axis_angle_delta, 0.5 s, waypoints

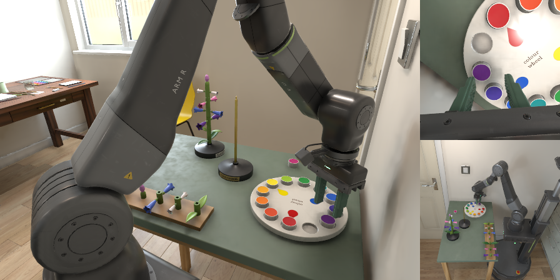R 450 -286 858, 0 0 -100, 58 82 0, 44. Base. Camera -90 -311 1258, 77 48 -43, 51 -86 -3

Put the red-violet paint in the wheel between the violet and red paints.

position: 16.3 9.5 1.4; rotation: 0.31 0.82 0.49 0.1; gripper: 5.0
base: 0.0 0.0 0.0
